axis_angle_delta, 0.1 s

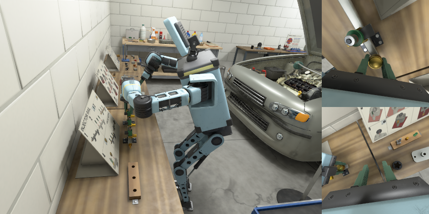R 452 -62 197, 50 1 -87, 2 -100 0, 40. L 483 130 72, 0 -1 -100, 90 -43 0, 34. Base. Camera 224 1304 729, 3 -89 -45, -99 -8 8

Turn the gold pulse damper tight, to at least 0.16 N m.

right position: 0.0 0.0 -0.1; rotation: -0.10 0.96 -0.25 0.1
left position: 0.2 0.1 0.0; rotation: -0.01 -0.02 -1.00 30.0; gripper: 0.0
base: 0.0 0.0 0.0
